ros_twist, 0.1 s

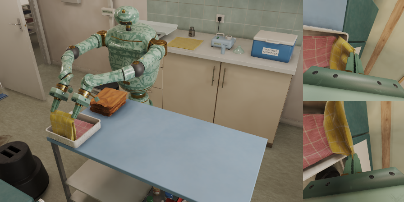R 773 -83 168, 72 6 -70, 70 2 72, 3. L 768 71 171, 71 -3 -70, 70 3 71, 2. Base. Camera 1602 1039 1001, -74 -42 -52, -49 87 -2

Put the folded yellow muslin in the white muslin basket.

right_twist: {linear: {x: -0.011, y: -0.003, z: -0.013}, angular: {x: 0.02, y: 0.07, z: 0.00}}
right_gripper: {position: 0.000}
left_twist: {linear: {x: -0.012, y: 0.000, z: -0.015}, angular: {x: 0.03, y: 0.03, z: 0.00}}
left_gripper: {position: 0.000}
cmd_vel: {linear: {x: 0.000, y: 0.000}, angular: {z: 0.00}}
